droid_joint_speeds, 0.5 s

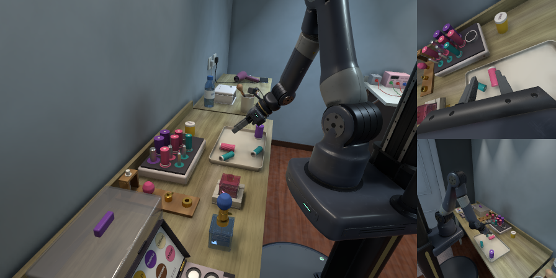R joints 77 37 121 92 39 -134, 282 -324 912, 69 -16 -70, -38 -91 -17, 42. Torso joints 528. Base. Camera 527 545 1344, -13 -87 -48, -99 13 4

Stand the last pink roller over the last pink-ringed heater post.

[0.02, 0.05, -0.02, -0.01, 0.02, -0.04, 0.62, 0.000, 0.000, 0.000, 0.000]
